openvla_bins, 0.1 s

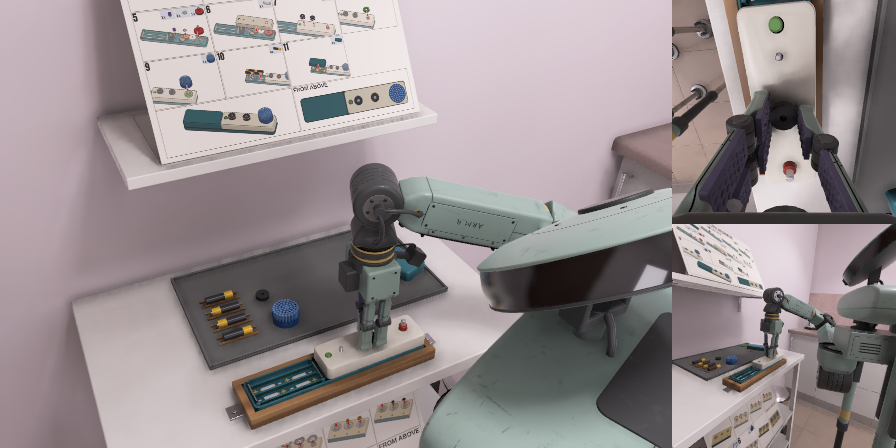R 51 166 981, -1 84 55, -37 -51 77, 22. Base. Camera 1611, 1 -83 -55

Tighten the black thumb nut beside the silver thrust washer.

129 128 128 128 128 128 79 128 128 128
